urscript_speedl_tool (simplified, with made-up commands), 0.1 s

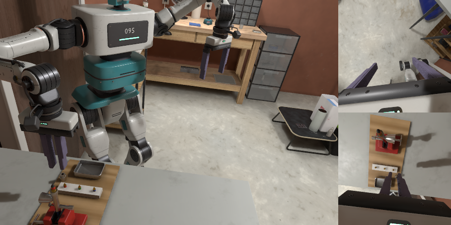R -262 506 499, 0 100 0, -100 0 8, 20. L 238 402 1025, 0 100 0, -73 0 -69, 128. Camera 629, 5 52 85, 99 -10 0

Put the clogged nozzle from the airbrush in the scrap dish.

right: speedl(in_tool([0.154, -0.069, -0.158, 0.00, 0.00, 0.00]), a=5)
right: rq_move(216)
left: speedl(in_tool([0.000, 0.000, 0.000, 0.00, 0.00, 0.00]), a=5)
left: rq_move(0)
